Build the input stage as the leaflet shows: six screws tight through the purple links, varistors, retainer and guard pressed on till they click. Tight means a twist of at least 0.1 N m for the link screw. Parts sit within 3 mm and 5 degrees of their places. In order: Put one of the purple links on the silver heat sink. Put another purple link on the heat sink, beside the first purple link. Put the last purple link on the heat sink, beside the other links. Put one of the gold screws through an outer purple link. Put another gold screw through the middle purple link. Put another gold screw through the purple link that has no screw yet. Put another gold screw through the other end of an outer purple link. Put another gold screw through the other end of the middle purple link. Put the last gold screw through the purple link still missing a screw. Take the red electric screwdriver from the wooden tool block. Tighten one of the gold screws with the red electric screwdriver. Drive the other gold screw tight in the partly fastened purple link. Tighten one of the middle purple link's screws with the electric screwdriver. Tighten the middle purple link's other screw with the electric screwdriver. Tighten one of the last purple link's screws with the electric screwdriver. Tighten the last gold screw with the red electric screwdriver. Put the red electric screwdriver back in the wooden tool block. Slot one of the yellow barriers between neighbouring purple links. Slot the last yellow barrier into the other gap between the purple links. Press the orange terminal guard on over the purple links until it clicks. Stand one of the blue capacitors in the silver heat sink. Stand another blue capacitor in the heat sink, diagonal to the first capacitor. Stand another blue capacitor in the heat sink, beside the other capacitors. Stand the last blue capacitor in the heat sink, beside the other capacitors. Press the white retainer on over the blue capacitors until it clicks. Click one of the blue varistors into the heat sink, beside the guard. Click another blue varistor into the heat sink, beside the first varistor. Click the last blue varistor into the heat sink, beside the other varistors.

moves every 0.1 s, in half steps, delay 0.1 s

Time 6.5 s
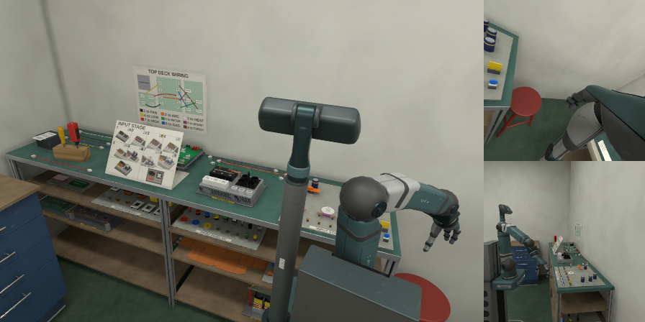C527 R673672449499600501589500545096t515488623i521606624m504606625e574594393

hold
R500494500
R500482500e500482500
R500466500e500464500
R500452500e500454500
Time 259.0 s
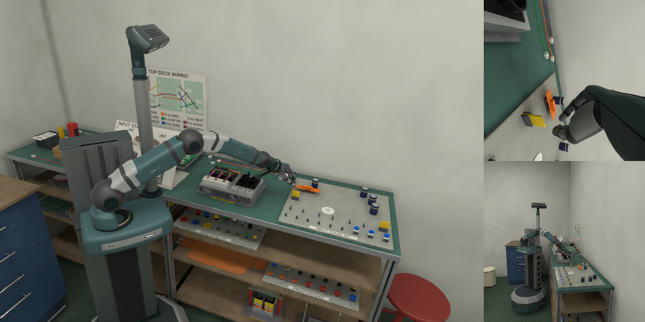C527 R574694570568570481534491594004t515533625i516560625m506544574e460620513

R508518500500498492500
hold
hold
hold
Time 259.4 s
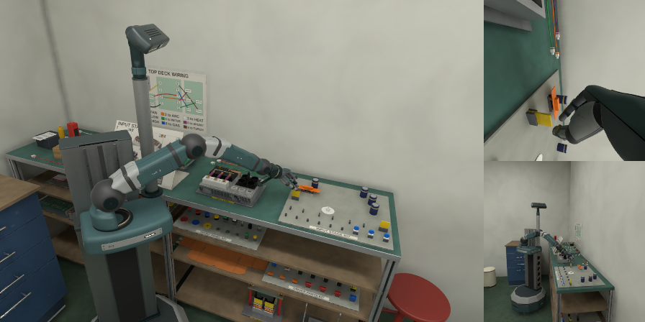C527 R575696570571568482533491594004t515533625i516560625m506544574e461622513

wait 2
R500512502
R502526504500498498500
R502534504
R500530500
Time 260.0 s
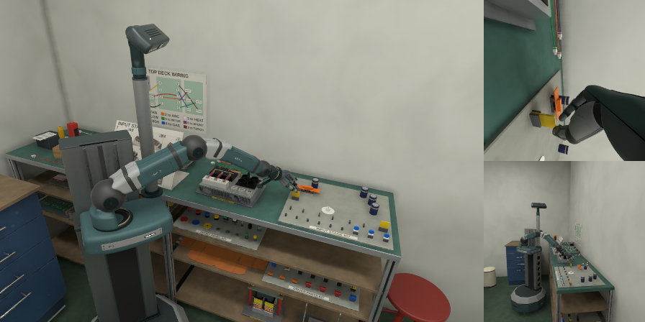C527 R576701571572567482533491594004t515533625i516560625m506544574e462625514

R498518500500500500500
hold
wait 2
Rt500507500i500496500
R500500498
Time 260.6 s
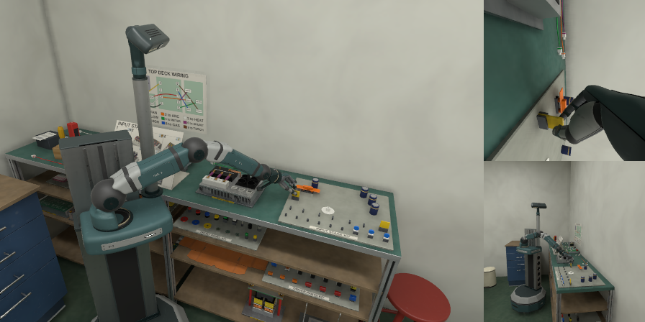C527 R576703571572567482533491594004t515533625i516560625m506544574e463626514

Ri500495500
Rt500506499i500495500
Ri501495500
Ri500497499
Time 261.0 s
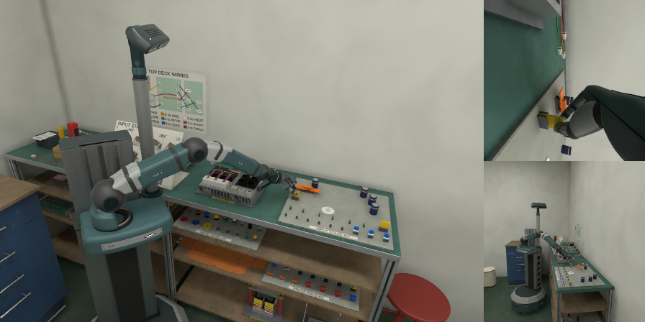C527 R576703570572567482533491594000t515540625i516556626m506544574e463626514

Rt501507498i501494497m500500498
Rt501508497i501494497m500500497
Rt501509498i501493498m500500497
Rt501508498m500500497
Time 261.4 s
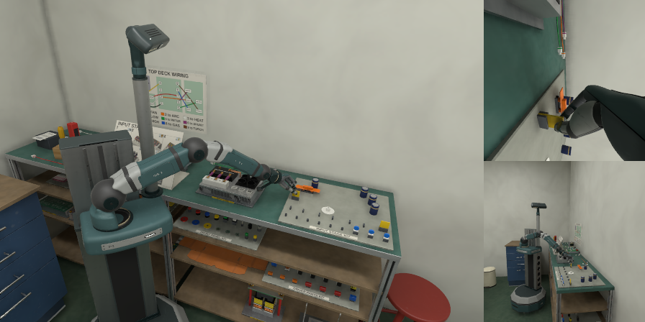C527 R576703570572567482533491594000t515541624i516556625m506544572e463626514

Ri501492498m500500497
Rm500500497
hold
R500490500m500500497
R500472500
